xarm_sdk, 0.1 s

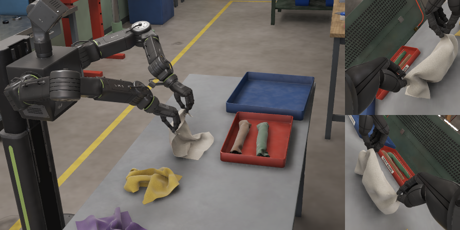R 576 -27 949, 15 7 -99, 89 42 17, 0, tips 13 38 103, 19 48 106, 4 42 104, -11 39 102, -24 41 92. L 575 139 949, 16 -4 -99, -96 24 -17, 0, tips 12 -39 102, 18 -49 106, 3 -44 104, -11 -42 103, -23 -44 92. Base. Camera 1123 -1535 1757, -31 85 -43, 95 32 -5
right.set_servo_cartesian([575.9, -26.8, 948.9, 170.4, 0.2, 115.3])
right.set_gripper_position(0)
right.move_thumb(12.5, 37.7, 102.8)
right.move_index(18.9, 48.2, 106.5)
right.move_middle(3.8, 42.4, 103.9)
right.move_ring(-10.7, 39.3, 102.3)
right.move_little(-23.6, 41.3, 91.7)
left.set_servo_cartesian([575.1, 139.2, 948.5, -170.5, 0.0, -104.3])
left.set_gripper_position(0)
left.move_thumb(11.6, -39.5, 102.0)
left.move_index(18.2, -49.3, 105.8)
left.move_middle(3.1, -44.0, 103.6)
left.move_ring(-10.9, -42.0, 102.5)
left.move_little(-23.4, -44.0, 92.0)
base.move(0.0, 0.0, 0.0)

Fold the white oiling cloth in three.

right.set_servo_cartesian([548.0, -26.4, 922.2, 173.1, -0.1, 115.3])
right.move_thumb(14.9, 50.0, 97.5)
right.move_index(17.1, 35.5, 101.3)
right.move_middle(4.0, 41.7, 103.5)
right.move_ring(-10.7, 39.2, 102.3)
left.set_servo_cartesian([548.0, 139.3, 921.7, -172.7, 0.2, -104.3])
left.move_thumb(14.6, -50.4, 97.0)
left.move_index(17.0, -38.2, 101.5)
left.move_middle(3.3, -42.7, 102.9)
left.move_ring(-10.9, -42.4, 102.6)
left.move_little(-23.3, -44.0, 92.0)
base.move(0.1, 0.1, 0.0)
